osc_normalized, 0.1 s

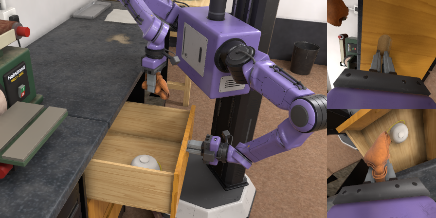R 307 58 295, 0 -1 -100, 75 66 0, 21. L 236 216 130, 76 -64 -8, -7 4 -100, 10. Base. Camera 700 1095 876, -33 -79 -52, -93 36 5

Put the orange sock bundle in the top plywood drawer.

[-0.005, 0.007, -0.159, -0.010, 0.001, 0.010, 0.76, 0.000, 0.000, 0.000, 0.000, 0.000, 0.000, 0.36, 0.000, 0.000, 0.000]
